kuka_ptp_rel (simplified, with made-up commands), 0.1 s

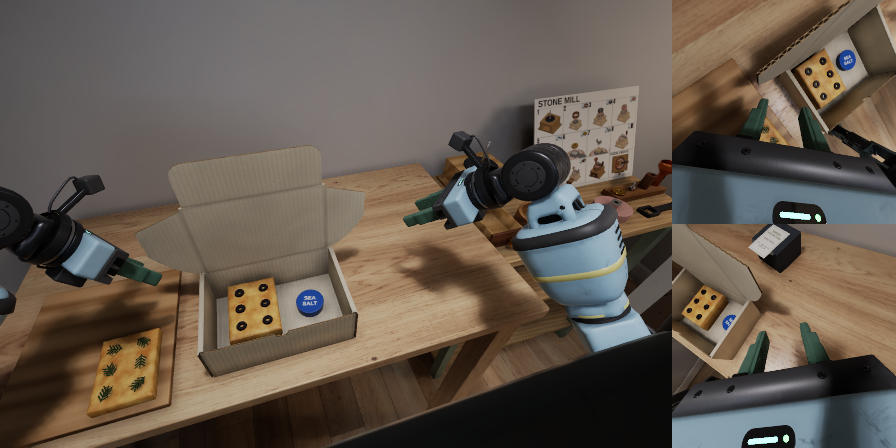R joints 30 35 2 115 59 -88 -18, 489 -299 195, 56 45 -70, 64 -77 2, 44. L joints 53 33 -30 103 65 -97 -4, 498 186 177, 22 -41 -89, -74 -66 12, 44. Torso joints 514. Base. Camera 96 -23 585, 70 -21 -68, -28 -96 0

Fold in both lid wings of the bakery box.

R: PTP_REL {A1 4.20, A2 -0.61, A3 -1.99, A4 -5.91, A5 5.00, A6 -1.65, A7 -7.35}
L: PTP_REL {A1 0.98, A2 0.26, A3 1.54, A4 -4.00, A5 4.50, A6 0.09, A7 -8.71}
